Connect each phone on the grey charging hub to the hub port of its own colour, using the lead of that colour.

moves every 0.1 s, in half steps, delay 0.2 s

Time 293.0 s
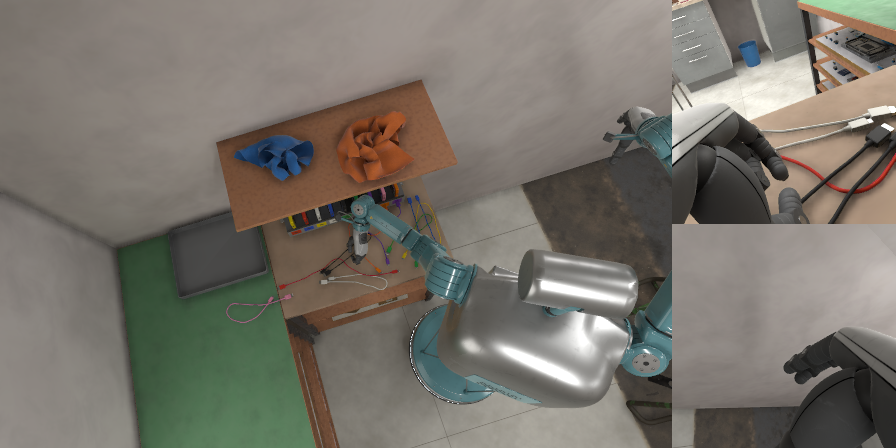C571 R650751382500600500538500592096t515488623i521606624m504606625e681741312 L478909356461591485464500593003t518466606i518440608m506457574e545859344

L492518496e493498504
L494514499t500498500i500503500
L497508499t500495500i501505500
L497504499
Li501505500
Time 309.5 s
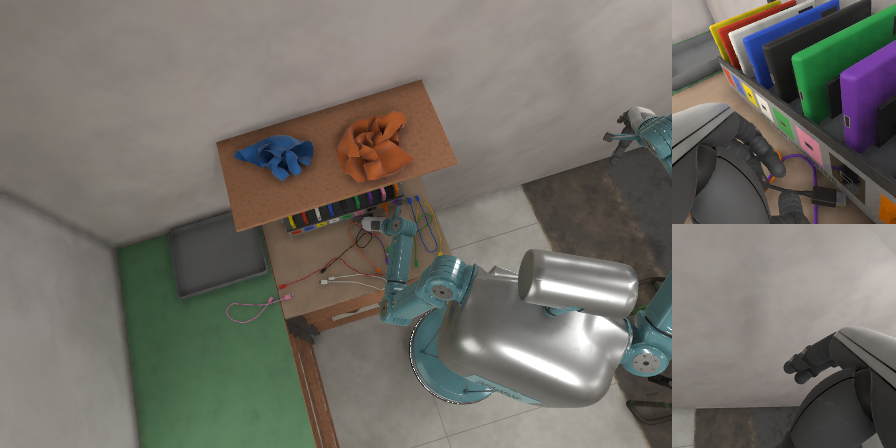C571 R650751382500600500538500592096t515488623i521606624m504606625e681741312 L498904389500590543600500500006t518468606i518436608m506457574e517861297

L469498487500560500500t500501501i500501501m500500501
L475498488500546500500t500502501i500499501m500500502
L486498493500528500500t500499500i500501500m500500499
L493500497500512500500t500502501i500500501m500500501
Lt500499500i500502500m500500499
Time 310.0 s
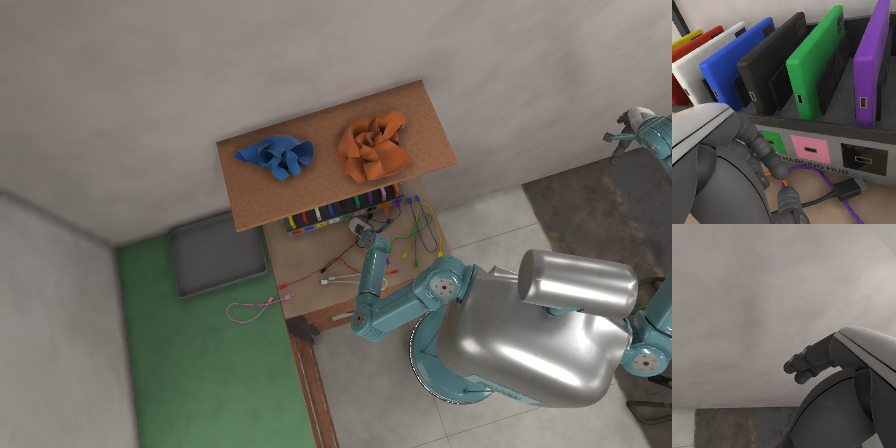C571 R650751382500600500538500592096t515488623i521606624m504606625e681741312 L491904385520591537587500451003t518466605i518439607m506456574e496843284

Lt499502502i499498502m500500502
Li499498501
L501502502t500501501
L504512507t500501500
L508522512
L511532517
L512536518
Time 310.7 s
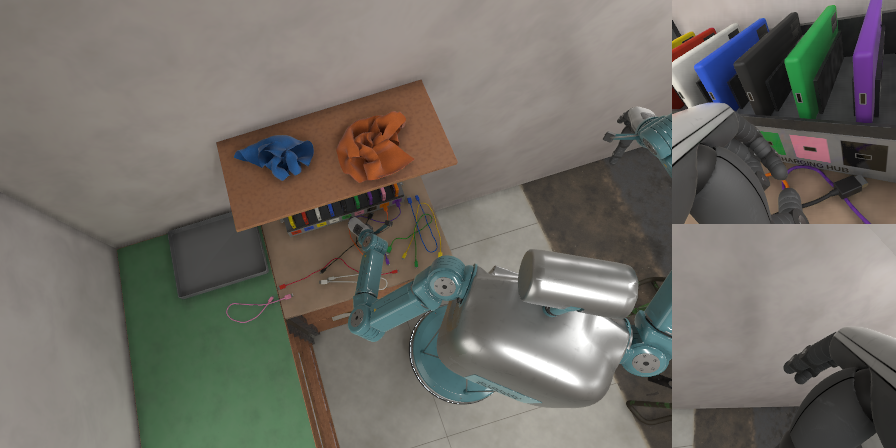C571 R650751382500600500538500592096t515488623i521606624m504606625e681741312 L491905385522591537586500449003t518466607i518439608m506457574e495842285

L511534517e508518523
L508528512e505512518
L504520509e506510513
L503514508t500497500i500503500e508508509
L502508503t500495500i501505500e505504504
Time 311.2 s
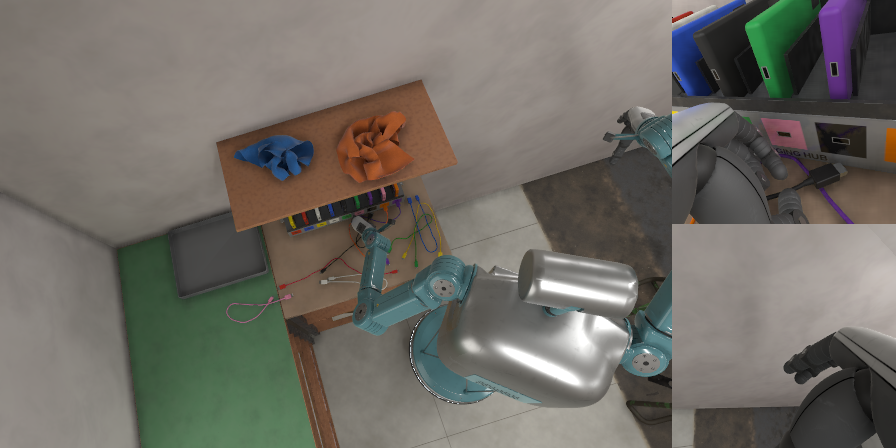C571 R650751382500600500538500592096t515488623i521606624m504606625e681741312 L494913389521591537586500449004t518467606i518439608m506457574e498847290

L500504500e503502501
L500504500i501505500e502502499
Li500505500e500502500
Li500505499
Lt500499500i501506499
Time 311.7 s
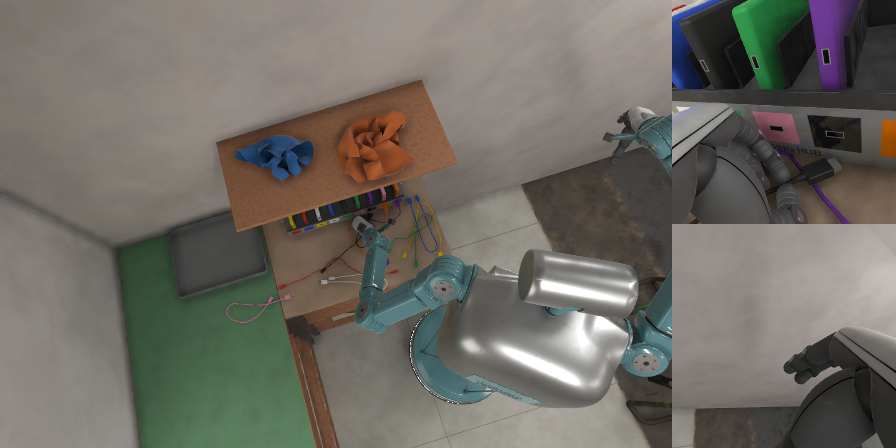C571 R650751382500600500538500592096t515488623i521606624m504606625e681741312 L494915390522591537586500449000t518462606i519444608m506457574e499848291

Lt500496500
Li501505498
Lt500495500i500505498
Lt500498498i500504497
Lt501494496i502508495m500500497
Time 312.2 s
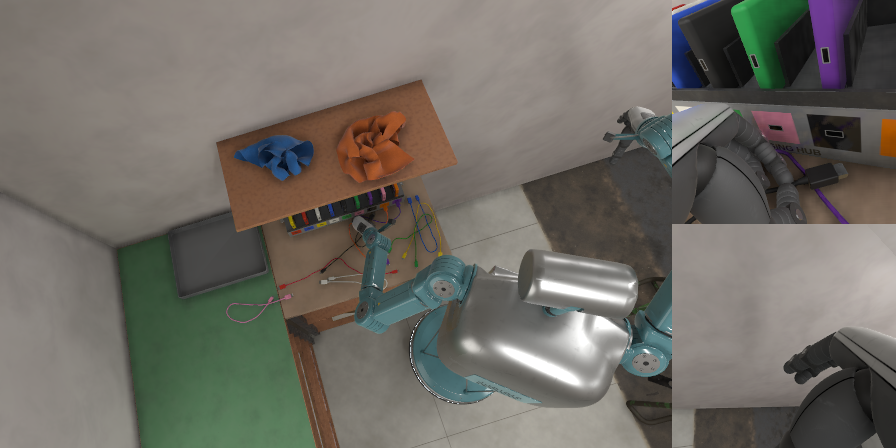C571 R650751382500600500538500592096t515488623i521606624m504606625e681741312 L494915390522591537586500449000t518461607i519448609m506457574e499848291

Lt501491494i502511493
L498496497500498500500m500500497
L497488495500492500500m500500497
L488482486502476499500t501491495m500500497
L482478476502458499500m500500497
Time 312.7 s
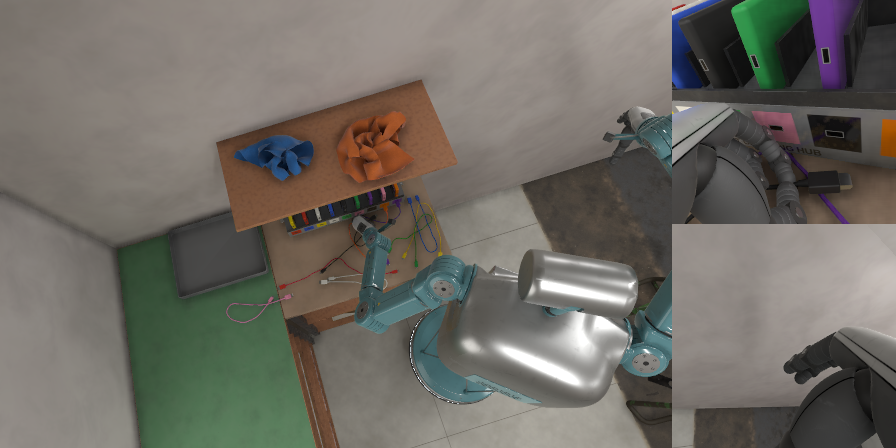C571 R650751382500600500538500592096t515488623i521606624m504606625e681741312 L494915390521591537586500449000t518461607i521449608m506457571e499848291

L475478466503444498500m500500497
L471480464504436499500m500500497e564538491
L468484466504434499500m500500497
L463490470503434501500m500500497
L458496470503434501500e550534531
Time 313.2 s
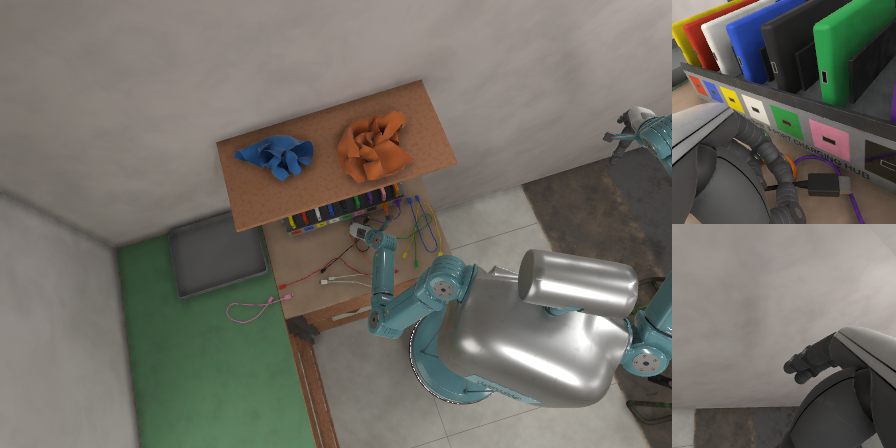C571 R650751382500600500538500592096t515488623i521606624m504606625e681741312 L487909383504589545600500492000t518460607i520449609m506456566e513857287

L458500473504432502500m500499498e524522539
L457504476504432502500e512516550
L454506478502434503500m500499499e516518559
L454510482502438503500e522518565
L458514487502442503500e528516570
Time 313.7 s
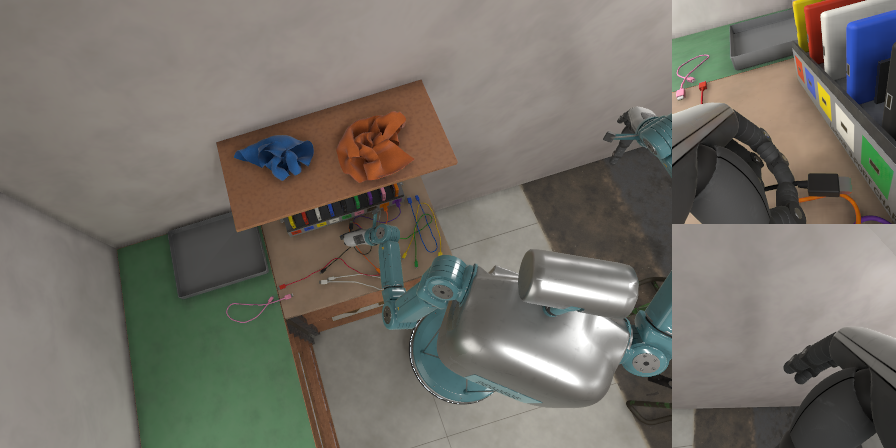C571 R650751382500600500538500592096t515488623i521606624m504606625e681741312 L476909375476588542587499550000t518460607i520449609m506455563e521863298

L470520491501458502500e525510558
L485526496500476500500
L493524497
L497518499
L500510500t501494496i500506495m500500502
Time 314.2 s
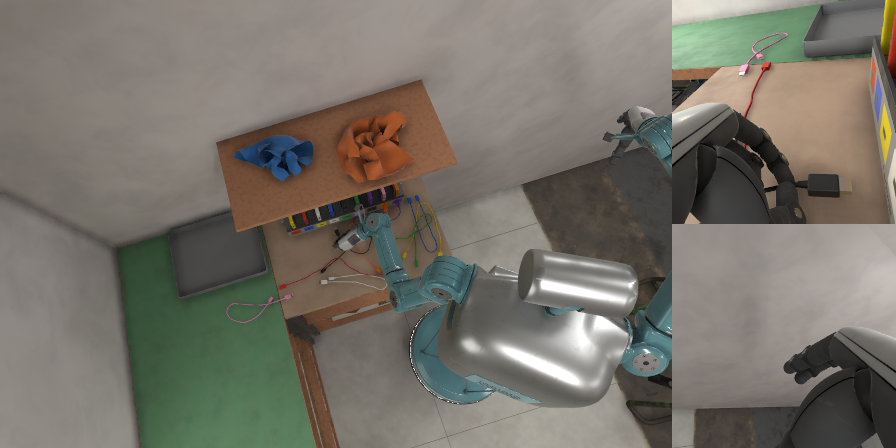C571 R650751382500600500538500592096t515488623i521606624m504606625e681741312 L467913372461587531563500578000t518460607i520449609m506455563e525865309

L501502502500500500500t500500498i499498497m500501506
L503492498t500506500i498491499m500503508
L508482494t501508501i499489500m500501509
L514472488t501508501i499490501
L519464485t500504500i499495500
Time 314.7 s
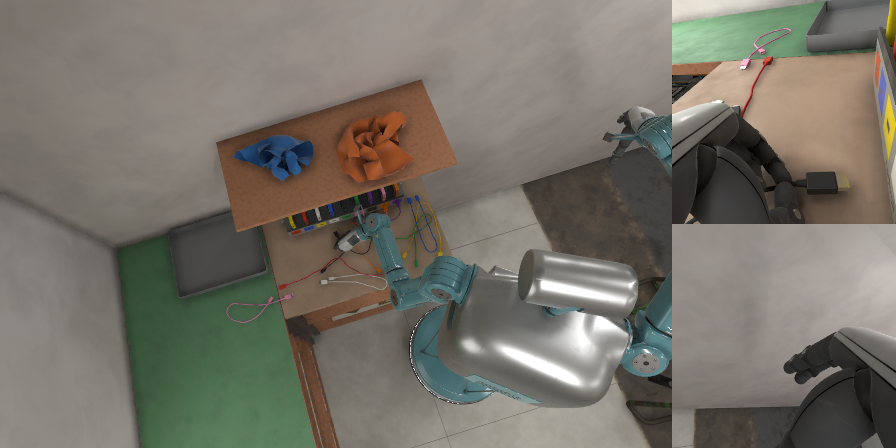C571 R650751382500600500538500592096t515488623i521606624m504606625e681741312 L467914372461587531562500579000t517463606i519444607m506457569e526866309

L517464486t500501500i500499500
L513472491t500499500i500501500
L507484493
hold
hold
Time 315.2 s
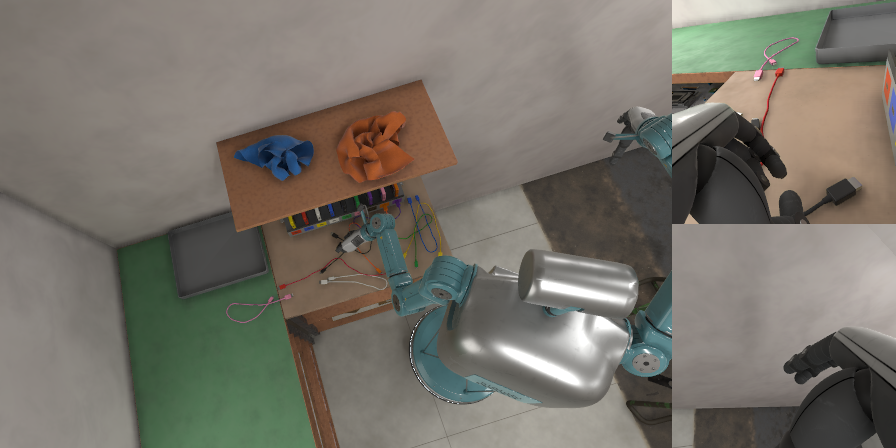C571 R650751382500600500538500592096t515488623i521606624m504606625e681741312 L471906369461587531562500578006t518468606i518438608m506457574e528866305

hold
L499500503
Lt500502500i500498500
L493498507503502498500
L483498511507504496500
L478496514507506496500e479494502
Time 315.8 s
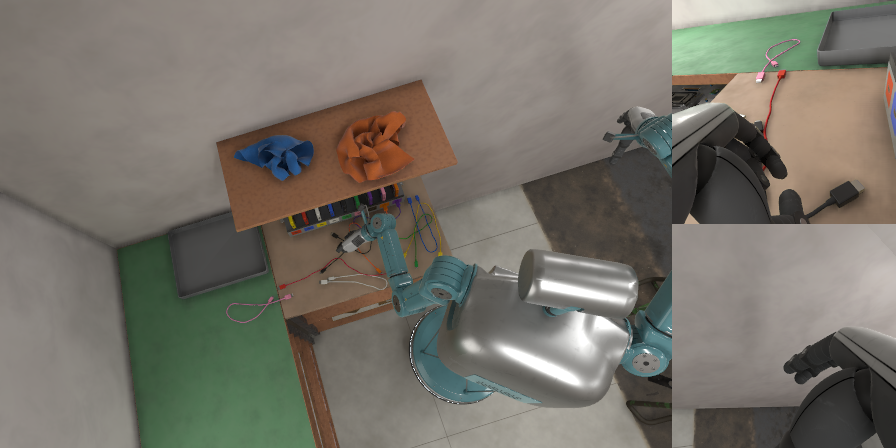C571 R650751382500600500538500592096t515488623i521606624m504606625e681741312 L471906369461587531562500578006t518468606i518437608m506457574e527866305

L477496516507506496500
L485498513505506497500
hold
hold
hold
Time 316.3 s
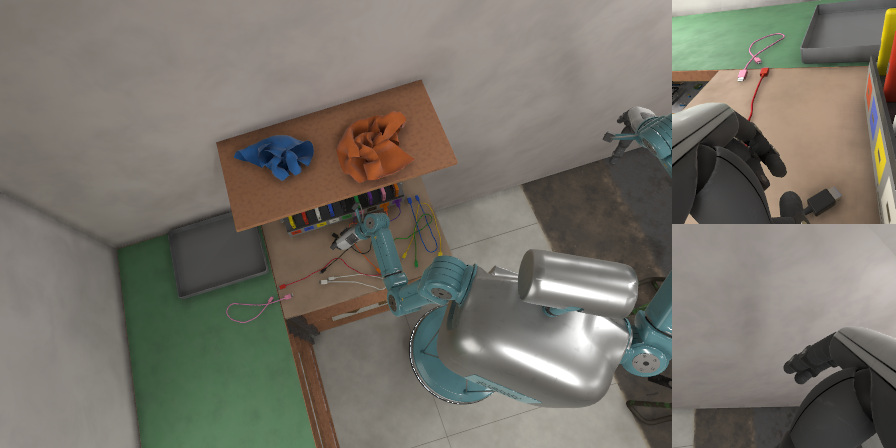C571 R650751382500600500538500592096t515488623i521606624m504606625e681741312 L467905373466586537565493575008t518469606i518436608m506457574e524865305

L498512504498500501500
L492524510495500503500
L488534515493500504500
L486536519493500507500
L487534516
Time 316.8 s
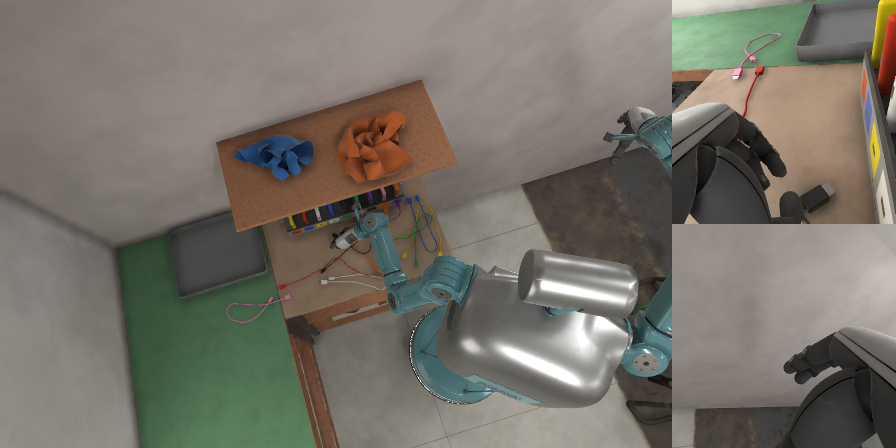C571 R650751382500600500538500592096t515488623i521606624m504606625e681741312 L466909374465587536566496575008t518469606i518436608m506457574e524865307

L488526511
L493520507500500500500
L494514506t500497500i500503500
Lt500495500i500505500
L498504501
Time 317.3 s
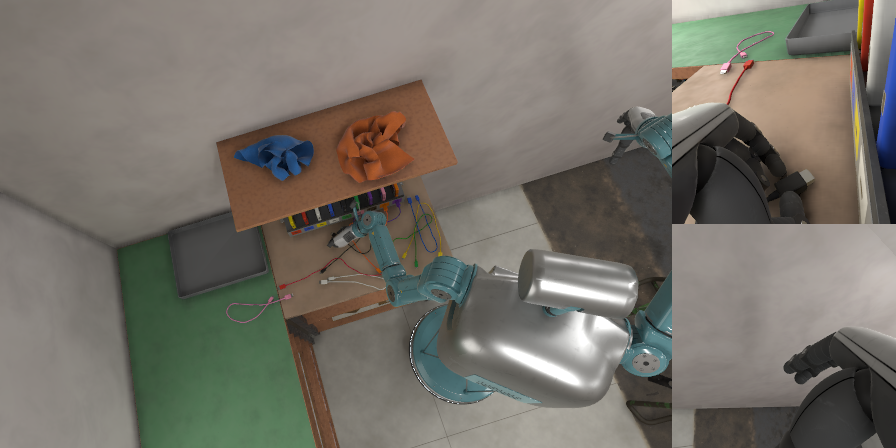C571 R650751382500600500538500592096t515488623i521606624m504606625e681741312 L463916377462587533566500575008t518469606i518436608m506457574e523865313

L500506500t500498500
L500508500t500500499i500502499
Lt500496497i501505497m500500497
Lt501494496i502507496
Li501507497m500500497
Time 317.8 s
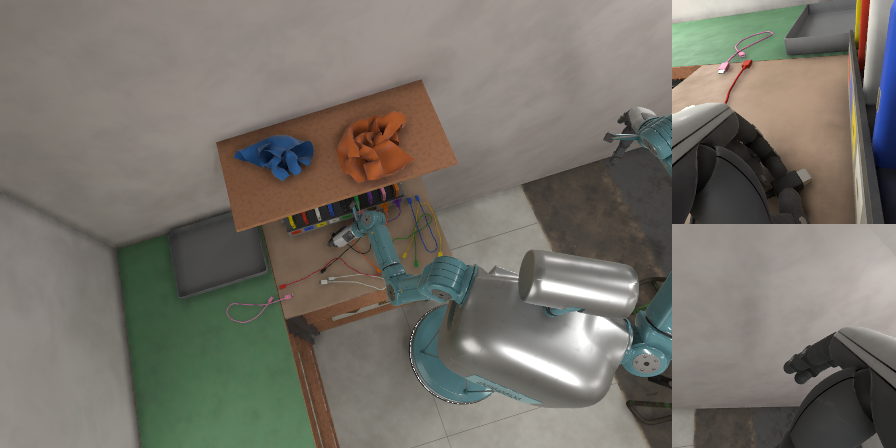C571 R650751382500600500538500592096t515488623i521606624m504606625e681741312 L462916377462586533566500575003t518467606i518439607m506457574e523864314

Lt501493497i501508497m500500497
Lt500493498m500500497
Lm500500497
L502504499m500500497
L502502499
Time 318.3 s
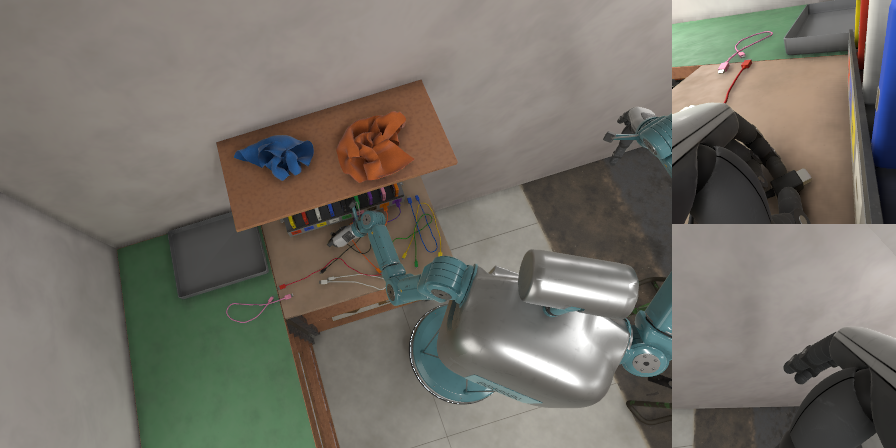C571 R650751382500600500538500592096t515488623i521606624m504606625e681741312 L462916377462586533566500575003t518466605i518440607m507457569e523864314

Lm500500497
L503500501
L503496501
L502492499t500494497i501506497m500499498
L499486498t501497498i501504498
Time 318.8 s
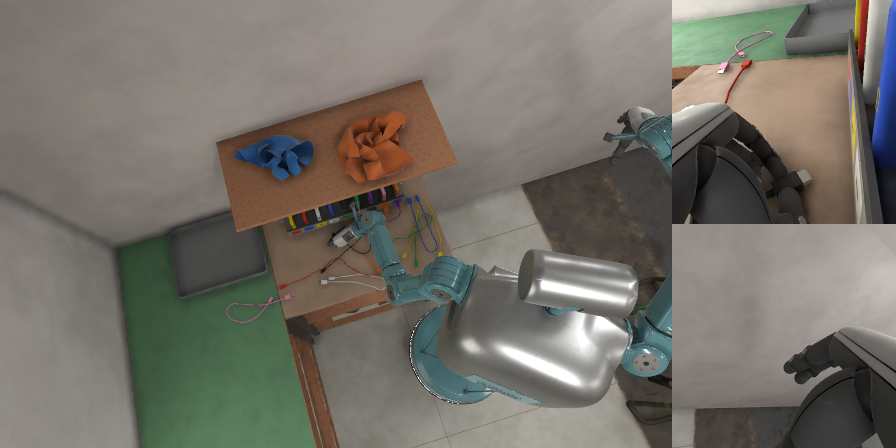C571 R650751382500600500538500592096t515488623i521606624m504606625e681741312 L463916377462586533566500575003t518466606i518440607m507457565e523864314

L500488500t500498499i500503499
hold
L500498500
hold
hold
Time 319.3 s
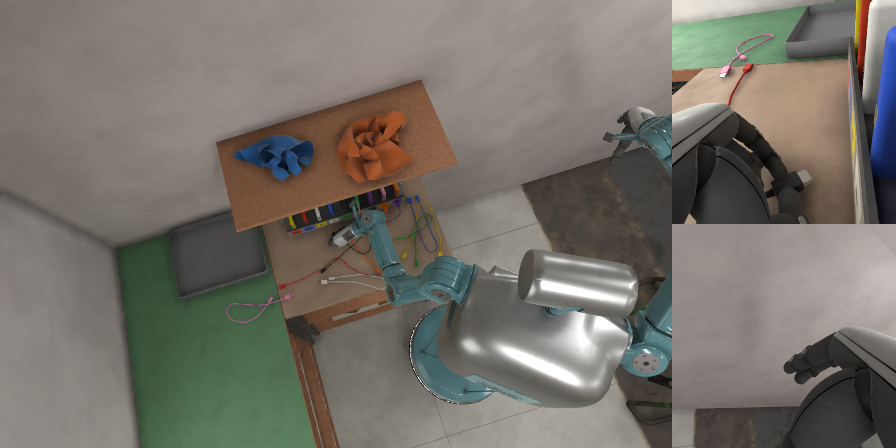C571 R650751382500600500538500592096t515488623i521606624m504606625e681741312 L463914377462586533566500575003t518466606i518440608m507456563e523864313

L517484496500502500500t501497499i501504498
L539468493500506500500t501496498i501505497e505504472
L567458496500514500500
L589458503500524500500t500494498i501506497
L603468513498534501500t500493497i501507496e523504458
L605478521499540503500t501491496i502508495e495496460
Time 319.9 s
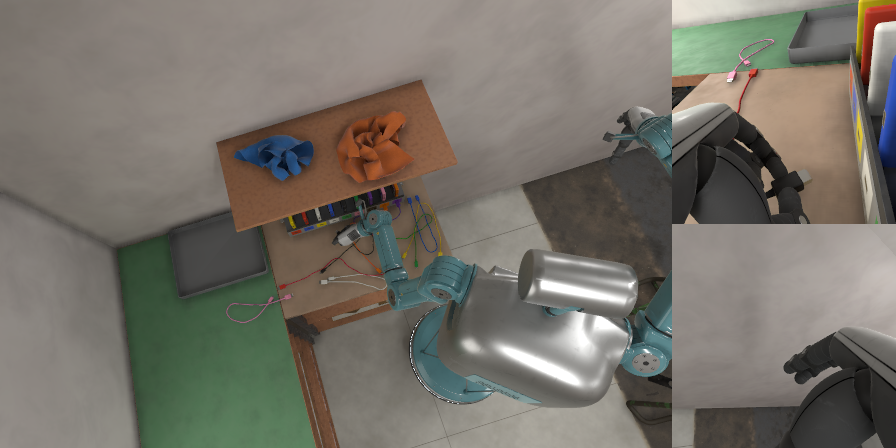C571 R650751382500600500538500592096t515488623i521606624m504606625e681741312 L473907377465586536571500570003t518466606i518440607m507456563e526866306

L602488523501548504500t501490496i502510495m500499500e473488460
L593494524501552504500t501489495i502511494e472488466
L572506531499546503500e482492483
L547518541501534502500t501487494i502513493e487496506
L516530549501522502500t501489495i502511494
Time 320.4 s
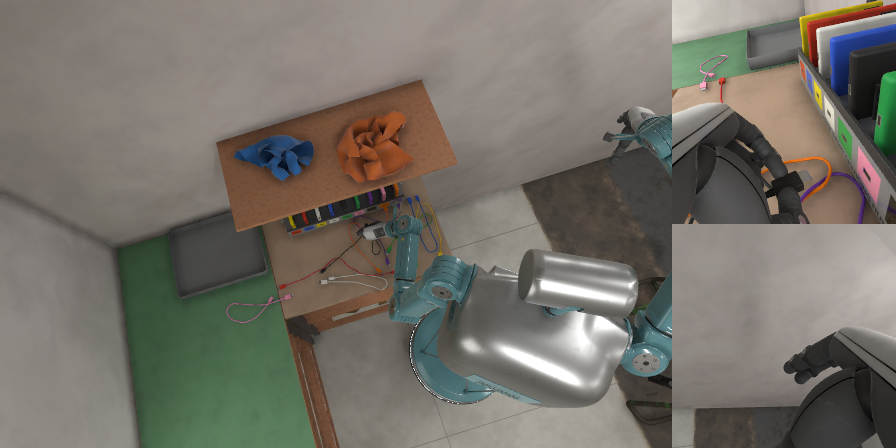C571 R650751382500600500538500592096t515488623i521606624m504606625e681741312 L497902382477586546591503541003t518466606i518440608m507455563e524864298

L496532551501512502500t501493497i502508496m500500499
L490524538t501494498i502507497
L492510524t501493497i502508496
Lt501494497i501507496
Lt501495498i500506497
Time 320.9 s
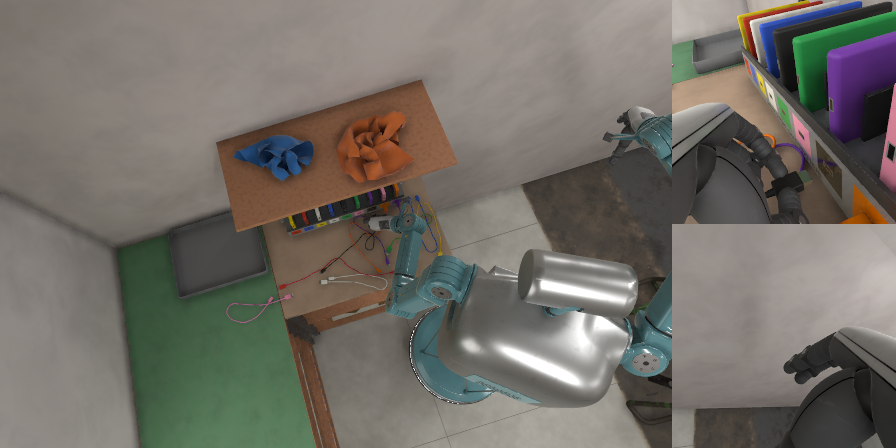C571 R650751382500600500538500592096t515488623i521606624m504606625e681741312 L502909394484585550597504524003t518466606i519440608m507455562e522864305

L500500500
hold
hold
L499500503t501493497i502508496m500500501
L497500507499502498500t501492497
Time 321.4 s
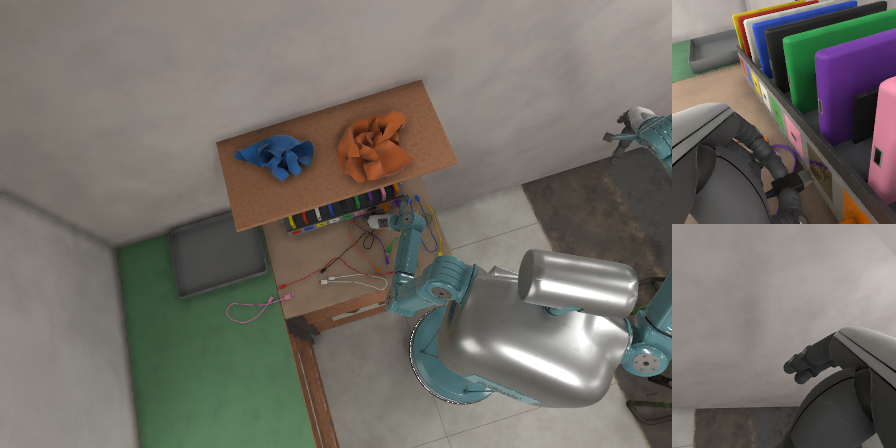C571 R650751382500600500538500592096t515488623i521606624m504606625e681741312 L501909395484585550597504524004t518466606i518440608m507455562e522864305

L497500509
L497500509
L497498507
L497498507500498500500
L498498508500496500500
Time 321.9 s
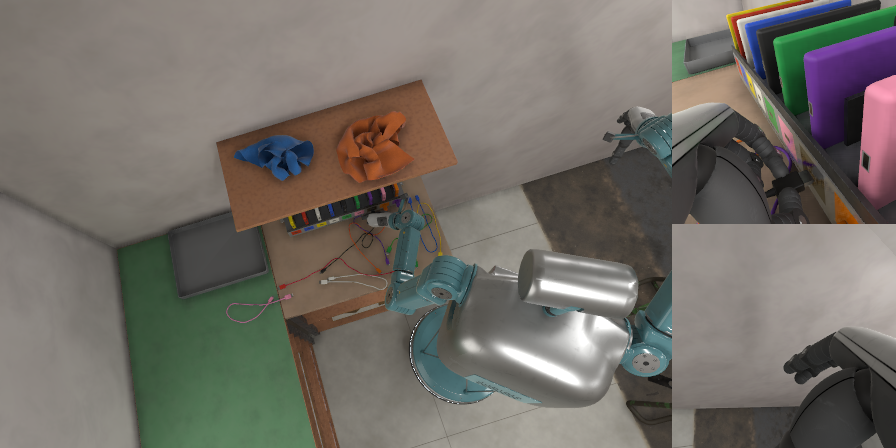C571 R650751382500600500538500592096t515488623i521606624m504606625e681741312 L501909397485585550597504523003t518466606i519440608m507455563e522864306

L499498510501492502500
L498498511500492500500t502490495i501510494
L497498514500492500500t502489494i501512493
L498498516500492500500t503487494i502514492
L497500514500494500500t503485493i503515491
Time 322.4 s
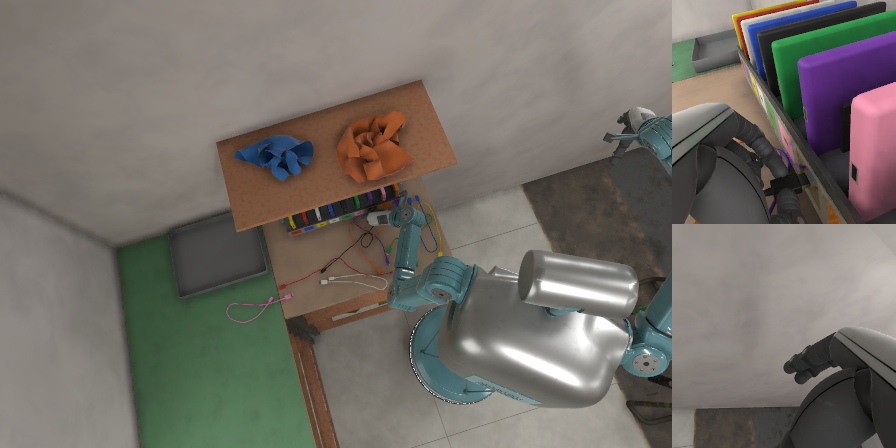C571 R650751381500600500538500592096t515488623i521606624m504606625e681741312 L500908398483586549596504528003t516466606i518440608m507455563e523865309

Lt504484492i504517490
Lt504483491i503517489
hold
hold
hold
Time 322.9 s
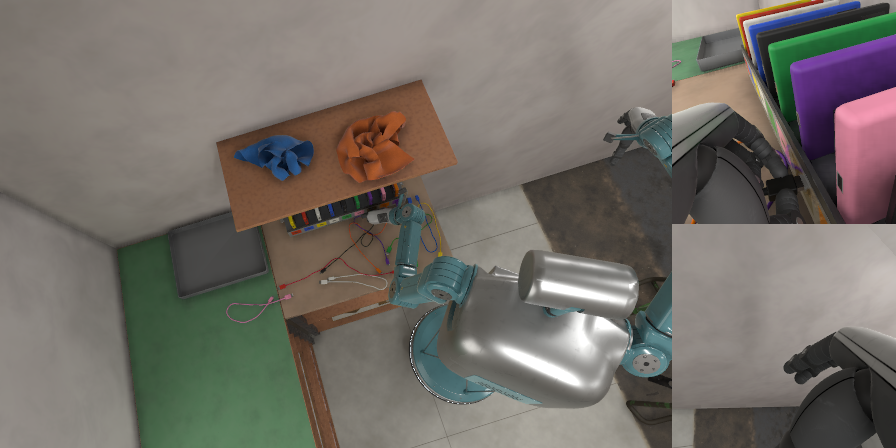C571 R650751381500600500538500592096t515488623i521606624m504606625e681741312 L500908399481586548595504531003t516466606i519440608m507455563e525865312

L501500512504498502500
L501500512508494502500
L502500513510492501500
L500500514508492502500
L500500514508494502500
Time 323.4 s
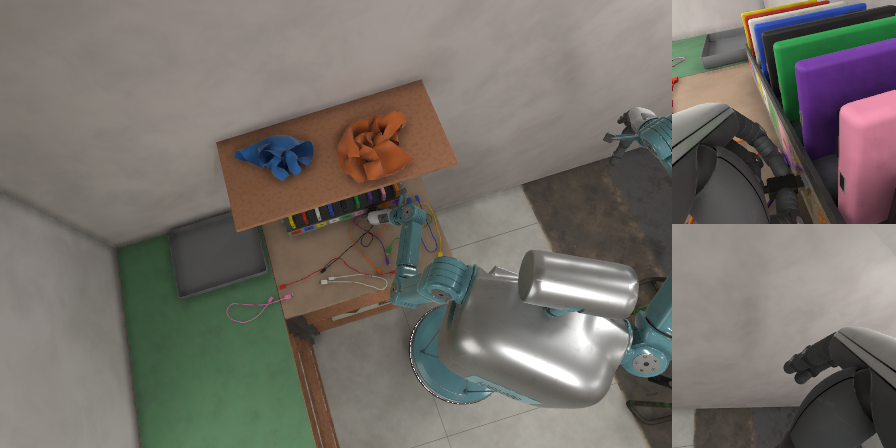C571 R650751381500600500538500592096t515488623i521606624m504606625e681741312 L500909399479584550594503535003t516465606i520440608m507455563e526865312

L501500516508494502500
hold
L500500514t506484492i502518489
hold
hold
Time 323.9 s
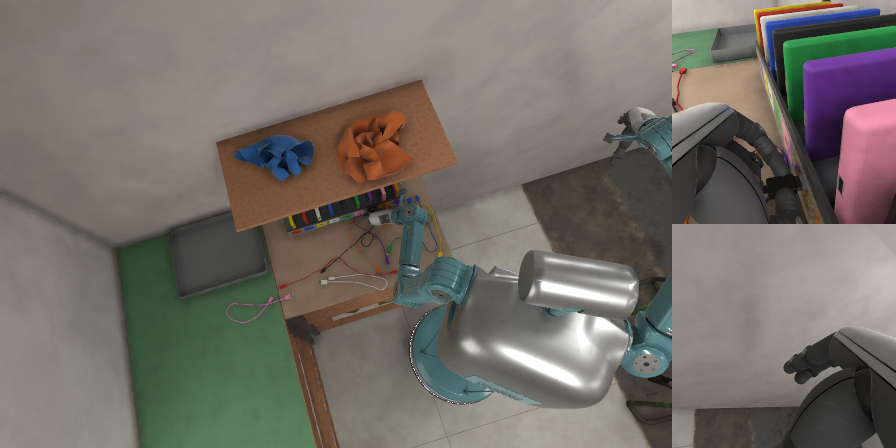C571 R650751381500600500538500592096t515488623i521606624m504606625e681741312 L500909399475581553592502540003t516465605i520440608m507455563e528866312

hold
Li503517489
L499502510t502492497i501509496
L501502504t498500500i500501500
Lt498501500i500499500
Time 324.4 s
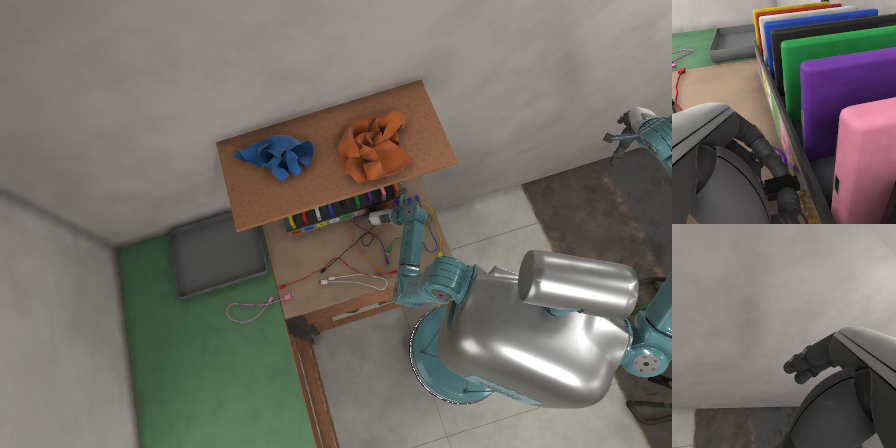C571 R650751381500600500538500592096t515488623i521606624m504606625e681741312 L500909400475581553592502540003t517465606i519440608m507455563e528866312

L503504501t498502501i500498500
L503504493497504499500t499504502i500498500
L506504487493506497500e488498486
L507504481492508496500t499504501e486496483
L509504477491508494500t499503500e488496479
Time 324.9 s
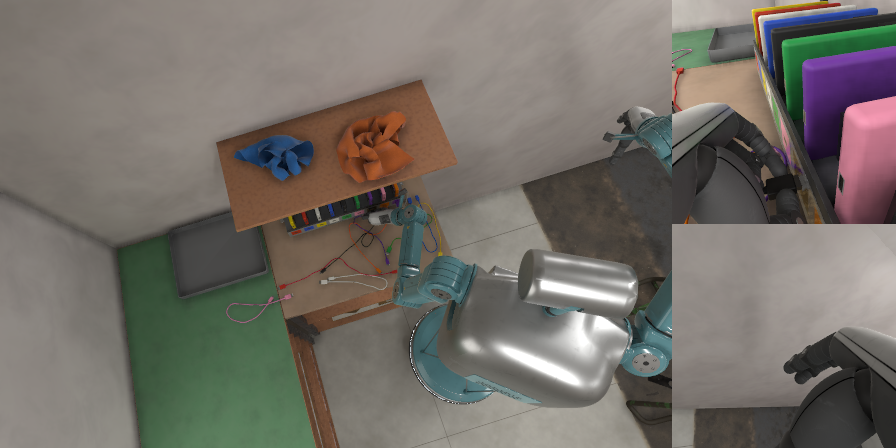C571 R650751382500600500538500592096t515488623i521606624m504606625e681741312 L500909399476581553592502538005t516466606i518437609m507455563e528866311

L508504476489508495500t499503499
L505502479491506497500t502498500i500501499m500502511
L502502489t503496500
L499502498
Lt501497500
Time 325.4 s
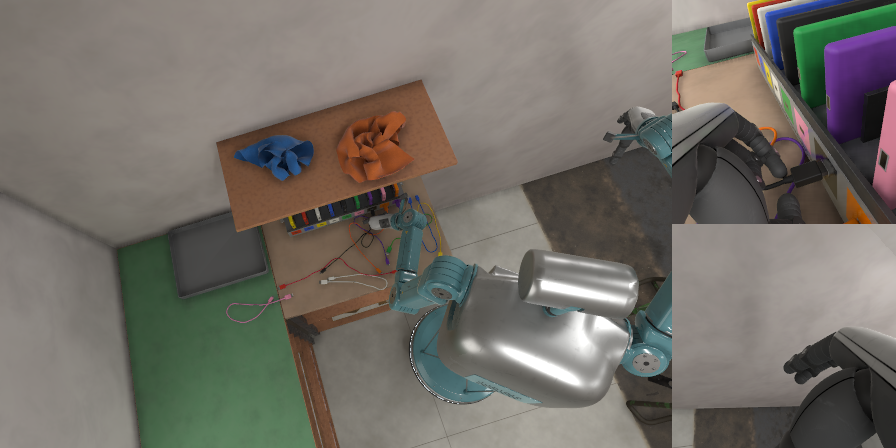C571 R650751382500600500538500592096t515488623i521606624m504606625e681741312 L502910393483586548595501532006t516469606i518437608m507456568e525865307

L498500504t500498500
Lt500498500
L499498503
L499498506t500498500
L498498508
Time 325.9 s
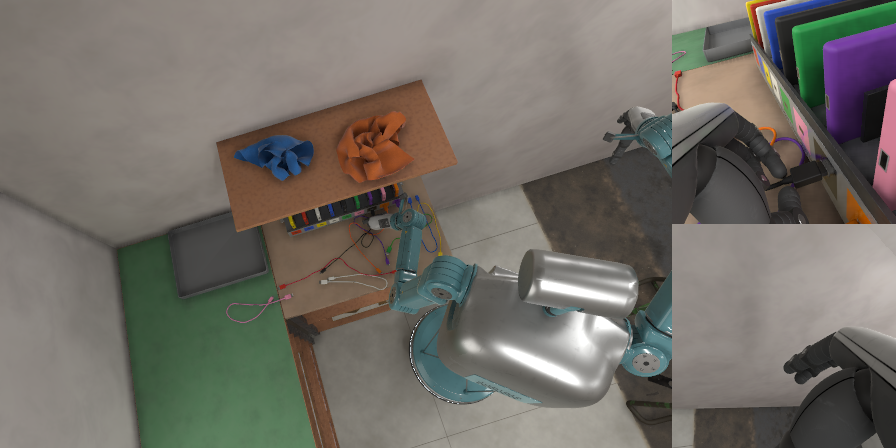C571 R650751382500600500538500592096t515488623i521606624m504606625e681741312 L502910394483586548595501532002t518464607i518437608m507457574e525865307

L498500511
L498498511500498500500t500501500
L498498511t501501498i501504498
L498498511500496500500t501497497i501507497m500500497
L499498513t502492495i502510495
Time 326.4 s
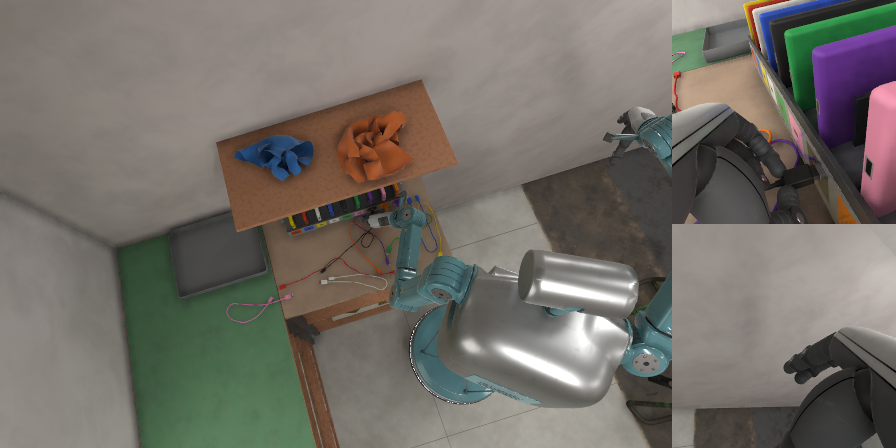C571 R650751382500600500538500592096t515488623i521606624m504606625e681741312 L501910395483586547594501533002t517464607i518437608m507457574e525865309

L499496513500496500500i501509496m500500497
L497496514m500500497
L497496517503496501500m500500497
Lm500500497
Lm500500497
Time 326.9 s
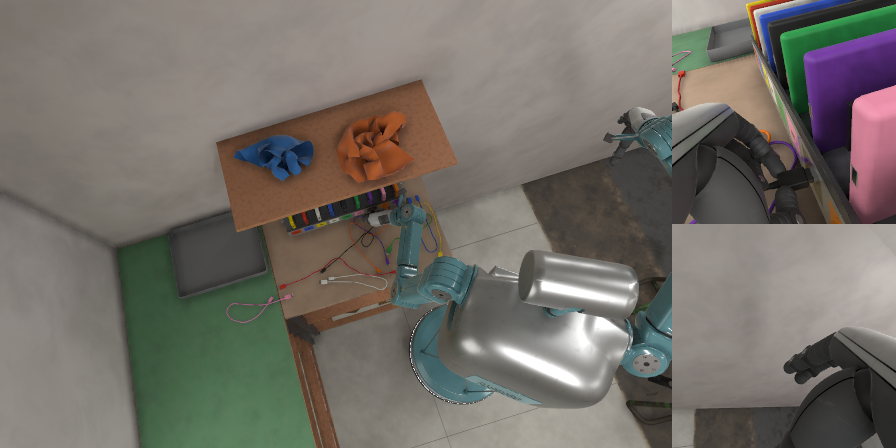C571 R650751381500600500538500592096t515488623i521606624m504606625e681741312 L501909397481587546593501536001t516464605i518438607m507457570e526865311

L498500511500502500500
Lm500500497
hold
L498500508
L498502508m500499498
L497504507
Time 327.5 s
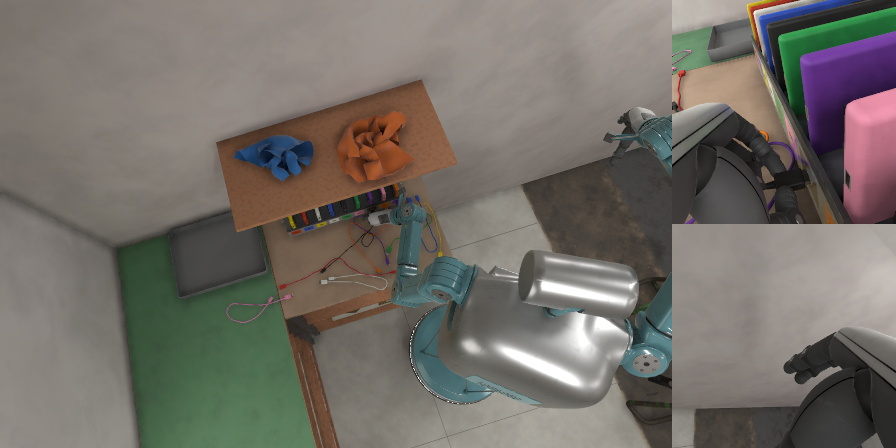C571 R650751381500600500538500592096t515488623i521606624m504606625e681741312 L501909397481586547593501537001t516464605i518438607m507457565e527866312

L497504507
hold
L496502512
L496500515
L497498517
